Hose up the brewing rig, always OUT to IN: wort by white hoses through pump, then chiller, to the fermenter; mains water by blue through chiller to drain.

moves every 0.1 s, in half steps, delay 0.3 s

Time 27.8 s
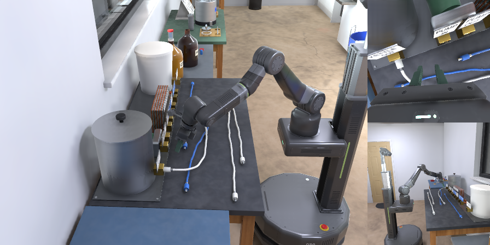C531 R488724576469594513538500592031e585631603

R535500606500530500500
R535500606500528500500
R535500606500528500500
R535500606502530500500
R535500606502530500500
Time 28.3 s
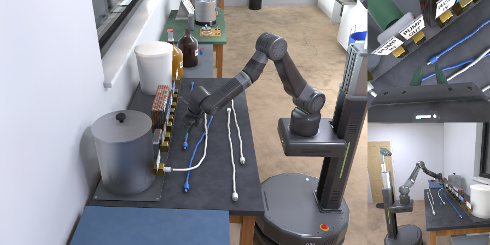C531 R497725606473594521563500578031e589622616

R535502606500530500500
R535502606500530500500
R535500606500530500500
R537500606502530500500
R537502606502530500500
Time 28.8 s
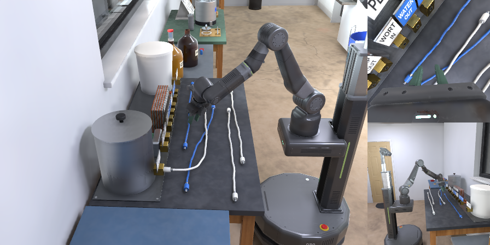C531 R506726635480594528582500557031e592617628

R535502604500530500500
R535502604500530500500
R535506604502528500500
R534514600502528500500
R528528589502528500500
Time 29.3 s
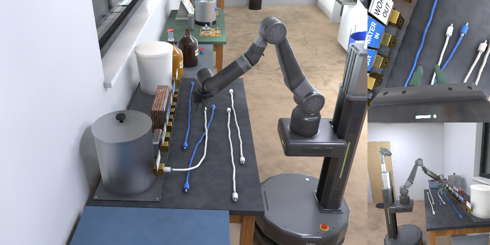C531 R515727664489594532595500531031e593615640

R522542575500526500500
R514544552500518500500
R507538529502510500500
R504522512502506500500
R503510504
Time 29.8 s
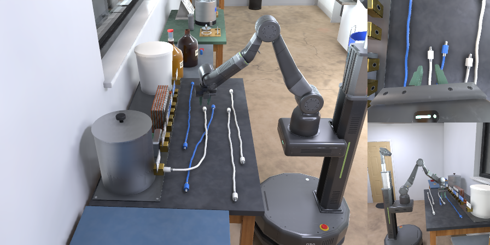C531 R522734688498594534600500507031e588618650

hold
hold
hold
hold
hold
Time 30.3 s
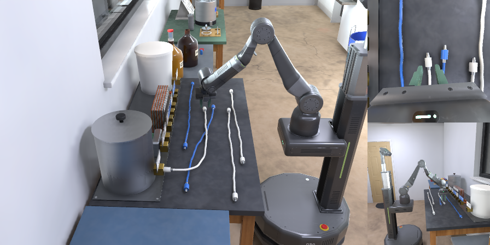C531 R522739691499594535600500503031e585620651

R502498498
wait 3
R501512504
R500524510
R500532514
R502532512
R501524508
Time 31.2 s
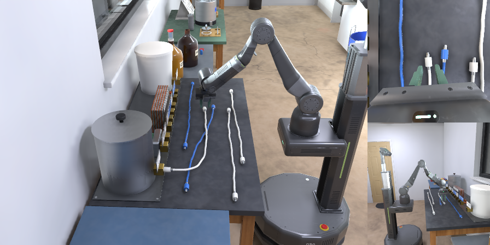C531 R522741691499594535600500503031e584621651

R503514506
hold
hold
R500498500500500500469
hold
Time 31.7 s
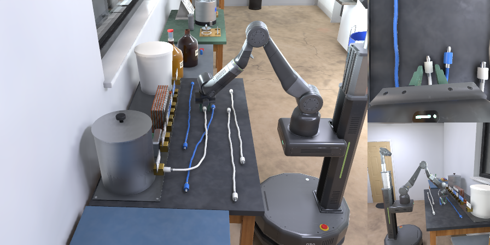C531 R522747694499594535600500503031e580624653

hold
hold
hold
hold
hold
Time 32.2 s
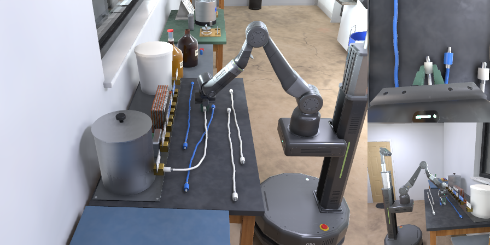C531 R522747694499594534600499503019e580624653

hold
R502478498500498500500
R499456496500494500500
R494434487500482502500
R484422474500472500500
R468428448500466500500
R454446424500464500500
R447466409500462500500
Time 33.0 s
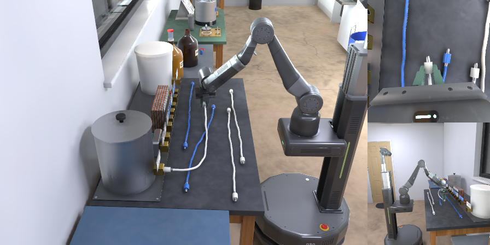C531 R520734691495594534599500516019e588618650

R448480403500462500500
R454488400500464500500
R459492397498464500500
R467494394498462500500
R471496391498462500500
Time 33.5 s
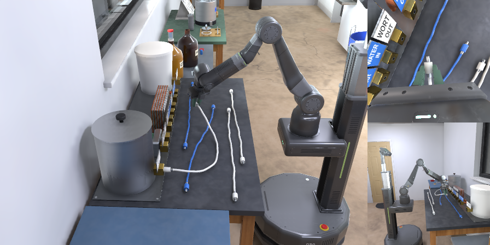C531 R506725667484594531587499549019e590617640

R477500390500462500500
R481500390500462500500
R483500389498462500500
R483502389498462500500
R485502389498464500500
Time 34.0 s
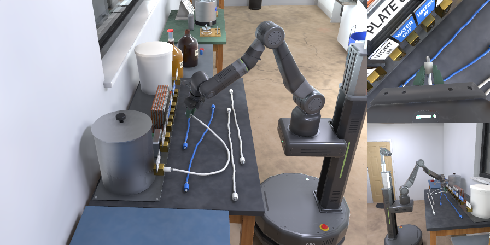C531 R499725636474594523564499577019e590618628

R485502389498464502500
R485502389498462502500
R481506394500462500500
R473520409500464500500
R468536426498468500500
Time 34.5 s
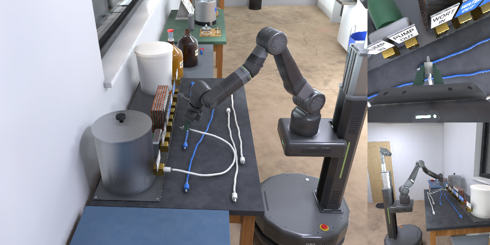C531 R494726605467594512533500594019e589622617

R469540456498478500500
R475536484498486500500
R486520498
R496508503500498500500
hold
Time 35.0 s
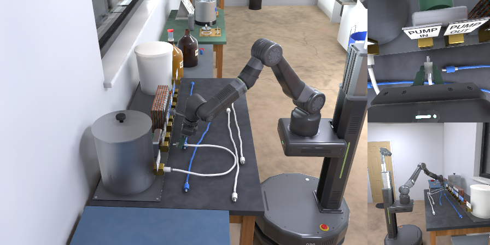C531 R486735588466594503508500600019e581631609

hold
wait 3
R503496504
hold
R503498504
hold
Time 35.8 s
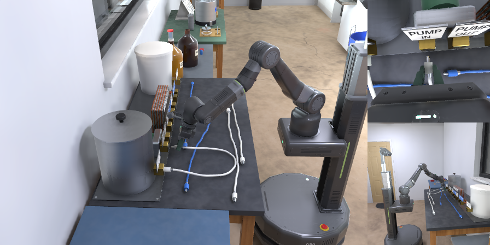C531 R485736588466594503507500600019e580632609

hold
R490498504
R482498503
R482498503
R484496502
R485496504
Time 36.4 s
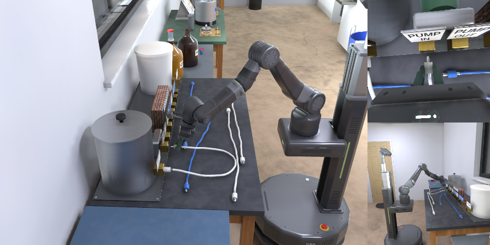C531 R483736589466594503507500600019e579633609

R486498504
hold
R492498503498500502500
hold
hold
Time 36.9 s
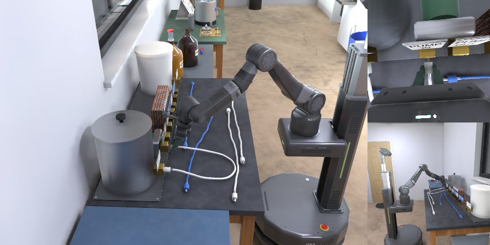C531 R480736589467594503507500600019e577635609

R482498503
R472498504
R468500505
R462500506
R462500506
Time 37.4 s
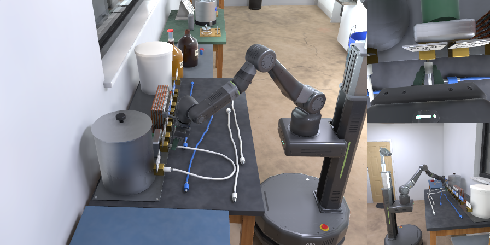C531 R479736589468595502507500600019e576636609

R472500504
R484500502
R494500503
R502498502
R505498503
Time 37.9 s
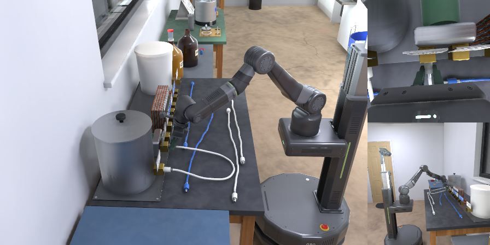C531 R478736589468595502507500600019e575638609

R505498503
R505498503
hold
hold
R505498503500500502512
hold
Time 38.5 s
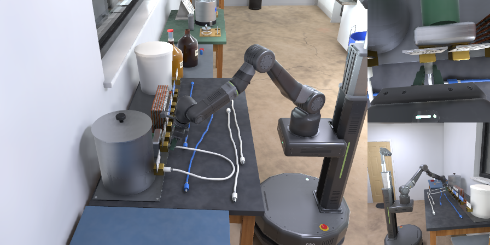C531 R478736589466594502507501600019e576636609

hold
hold
hold
hold
hold
hold
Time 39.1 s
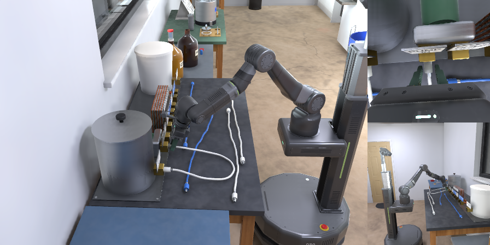C531 R478736590465594502507501600031e576636609

R508480501
R516460501500502500500
R528444510500508500500
R534442525500518500500
R541458552500528500500
R544482576500534500500
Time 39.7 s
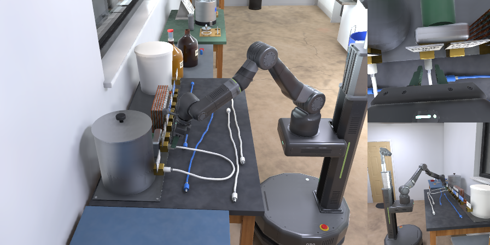C531 R481729590465594503510500600031e581631610

R544496586500536500500
R544502588500536498500
R544502588502536498500
R545502590502536500500
R544502588500536500500
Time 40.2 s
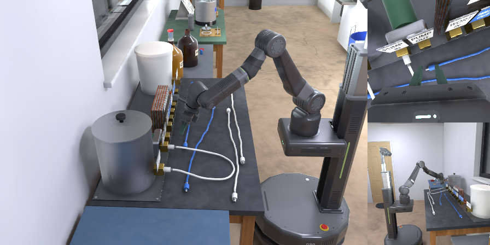C531 R493724609468594513540501592031e588622618

R544500588500536500500
R544502588500536500500
R546502588502536500500
R546502586502536500500
R546502586500536500500
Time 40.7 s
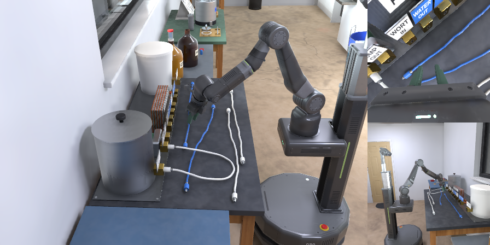C531 R504725634475594523569501573031e593616627

R544502588500536500500
R544502586500536500500
R546502586500536500500
R546502586502536500500
R548502586502536500500
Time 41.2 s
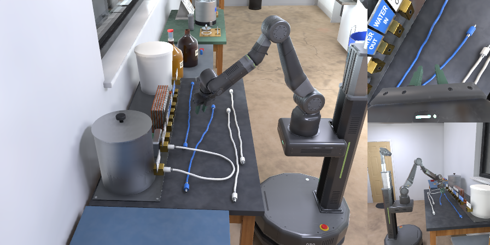C531 R516726658484594530589501545031e597613636

R546502584500536500500
R544508584500536500500
R541518581500536500500
R536532571500534498500
R527542558502530498500
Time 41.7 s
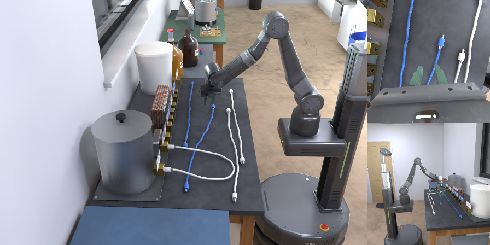C531 R528727681495594534599501512031e598612646

R518542540502522500500
R510534523500512502500
R506520511500506500500
R502508502
hold
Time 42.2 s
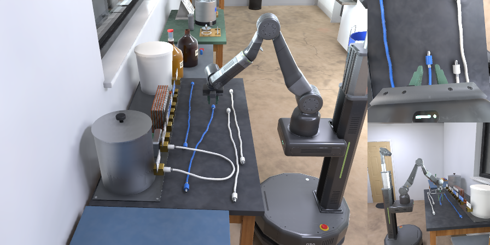C531 R534738695504594534599500488031e591616653

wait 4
R502500498
hold
hold
hold
R503510504
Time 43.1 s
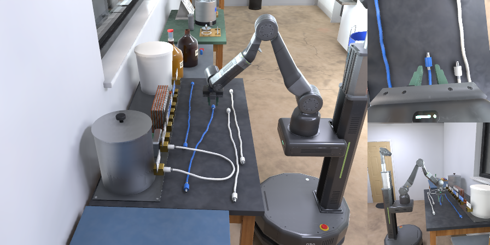C531 R534739696505594534599500487031e590617653

R502524510
R502530512
R502530512
R504524510
R503514506
R502504502
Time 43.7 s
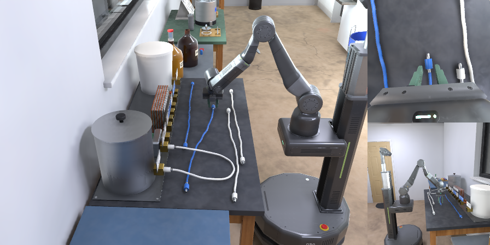C531 R534744698505594534599500487031e586620655

hold
R502498500500498502469
hold
R500498500500500500500
hold
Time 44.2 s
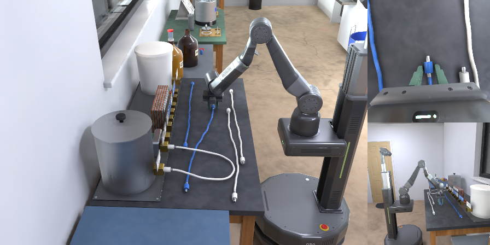C531 R534747699504594534599500487031e585621656

hold
hold
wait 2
R504480510
R504458528
R506448554
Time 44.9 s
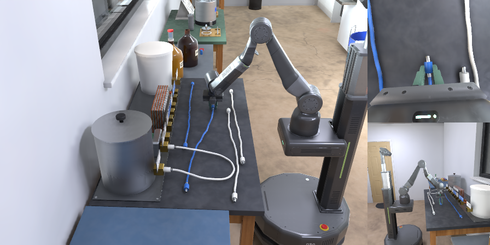C531 R534747699504594534599500488019e585621656

R508450576
R511464593
R510480604
R511492608
R511496610
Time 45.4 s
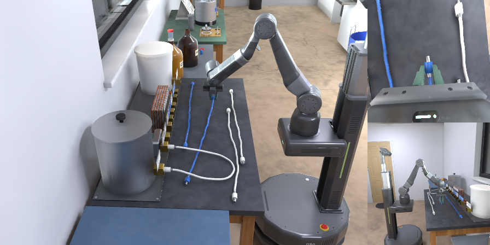C531 R536736715504594533599500488019e591618663

R511498610
R511498608
R511496608
R513496607
R511496608
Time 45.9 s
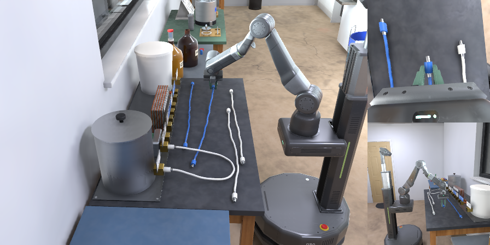C531 R538735746504594533599500488019e590623678

R511496608
R511496608
R507494606
R497492598502492500500
R485488583502484500500
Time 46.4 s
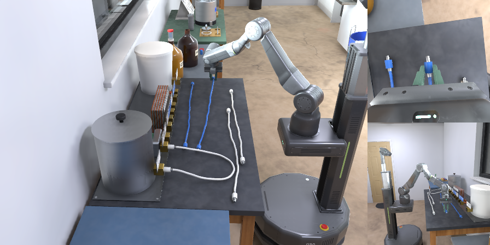C531 R541735776504594533599500488019e589633695

R468482556502478502500
R454480530500476502500
R443476501502474500500
R440476477502470500500
R436476455500466502500
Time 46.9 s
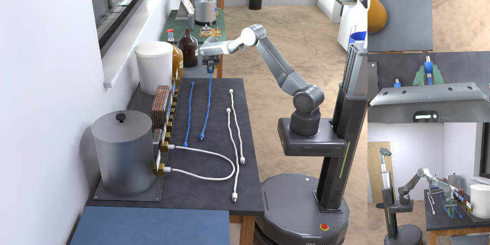C531 R534731796499594534600500503019e586644706

R436478439500464502500
R444480426500464500500
R453484418500462500500
R462490413498462500500
R470494410498462500500
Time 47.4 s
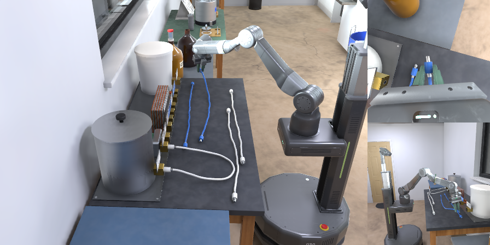C531 R517726783488594533594500534019e582642698

R477496406500462500500
R483498405500462500500
R485500405500462500500
R485500405498464500500
R487500403498464500500
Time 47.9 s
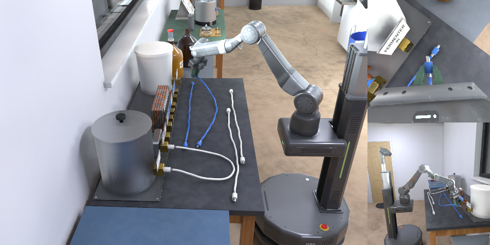C531 R509725758478594526575500566019e584632686

R487500403500462500500
R487500405500462500500
R487500405500462500500
R485502405498462500500
R483508407498462500500
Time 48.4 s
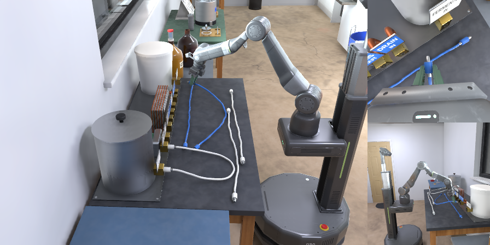C531 R505726732470594517547499588019e587624674

R477524421500464500500
R470536440500468500500
R470538464500476500500
R477532485500486500500
R487520496498494500500
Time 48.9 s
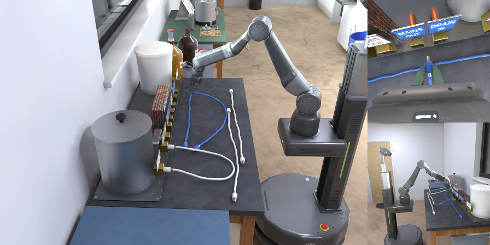C531 R498731710466594505514500599019e584624667

hold
R500500500
hold
hold
hold
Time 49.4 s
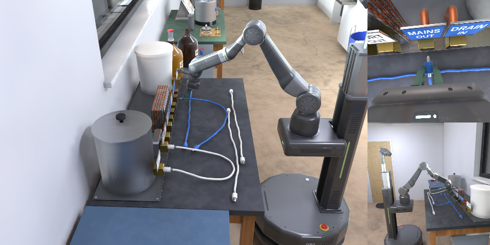C531 R495736708466594502508500600019e580627668

R492496499502498500500
R484496501
R482498501
R484496502
R486496500
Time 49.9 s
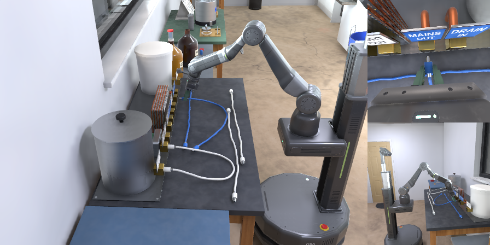C531 R493736708466594503507500600019e579628668

R488498500
R492498499
hold
hold
R486498500
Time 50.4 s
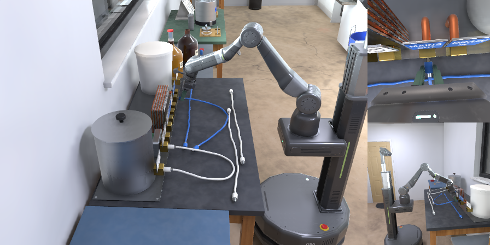C531 R490736709467594503507500600019e577630668

R476498502
R472498502
R466498501
R472498502
R476498502
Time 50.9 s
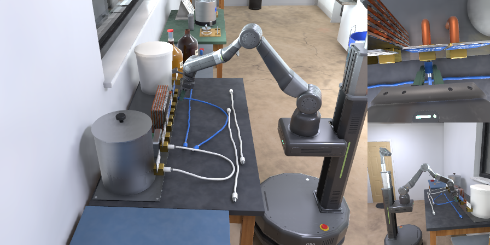C531 R487736709468595502507500600019e575632669

R486498502
R498498500
R504498499
R506498499
R506498497
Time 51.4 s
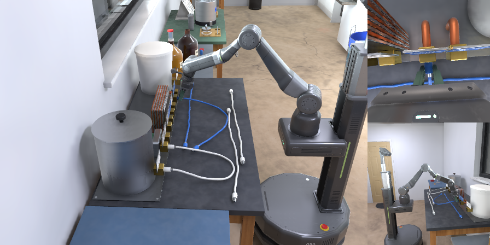C531 R487736709468595503507499600019e575632669

hold
R506496497
hold
R506496499500500500512
hold
hold
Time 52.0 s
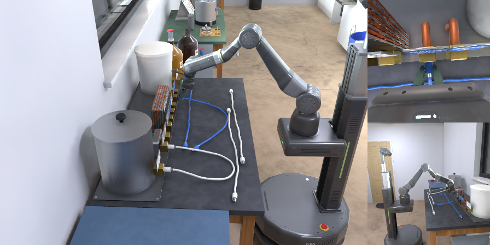C531 R487736709466594503507499600019e576631668

hold
hold
R502500498
hold
hold
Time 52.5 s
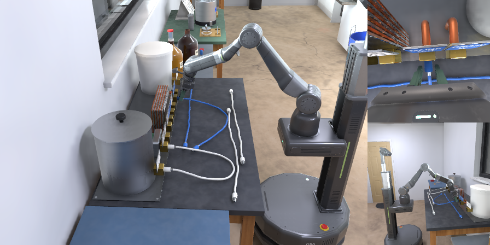C531 R488736709466594503507499600031e576631668

hold
R508480499
R515460496500498500500
R524444484500494500500
R527440465500488500500
R526458435500480500500
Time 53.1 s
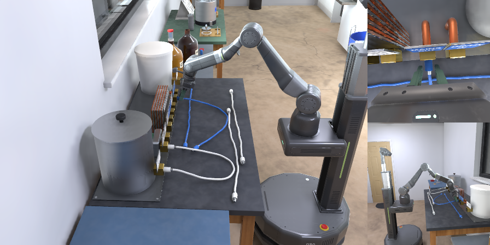C531 R489732709466594503507499600031e579629668

R524484407500476500500
R520500394500474500500
R518502394500474500500
R520504394500474500500
R520504394498474500500
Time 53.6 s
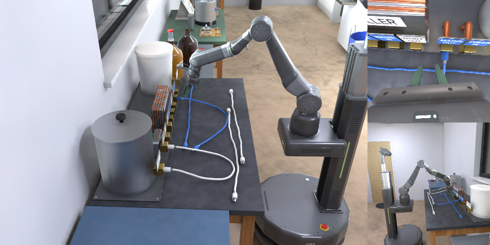C531 R496724690466594497488499599031e587619659

R520502394498474500500
R520502396500476500500
R520502396500476500500
R520504396500474500500
R520504396498474500500
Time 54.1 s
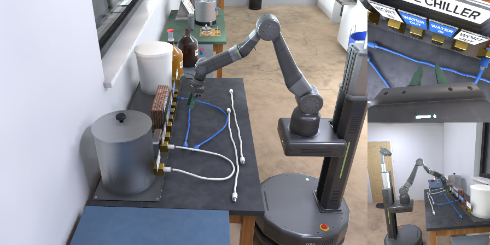C531 R501725661468594489465499594031e592615648

R520502396498474500500
R520504396500474498500
R520506396500474498500
R518510396498476500500
R515516400498476500500
